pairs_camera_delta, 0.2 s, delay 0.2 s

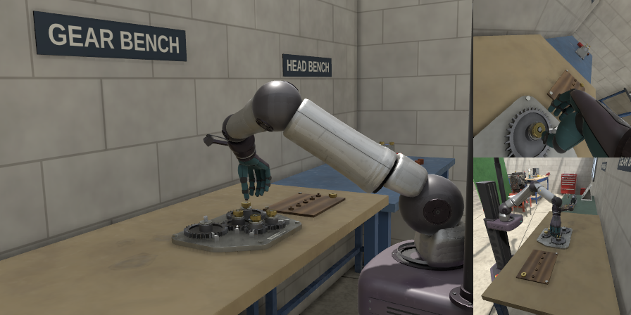R 40 107 1408, 4 99 15, 41 -15 90, 39, tips 14 19 124, 22 73 125, 3 74 126, -12 69 122, -28 72 110. Base. Camera 1241, -3 -99 -14

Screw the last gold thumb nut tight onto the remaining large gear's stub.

position x=+86 y=-12 z=+69 rotation rx=-0.4 ry=-8.1 rz=-0.7 grip=+7 thumb thumb_x=+1 thumb_y=-3 thumb_z=+0 index index_x=-1 index_y=+4 index_z=+0 middle middle_x=+1 middle_y=+4 middle_z=-1 ring ring_x=+0 ring_y=+8 ring_z=+0 little little_x=+0 little_y=+8 little_z=-1 | base forward=+0 left=+0 turn_left=+0.0
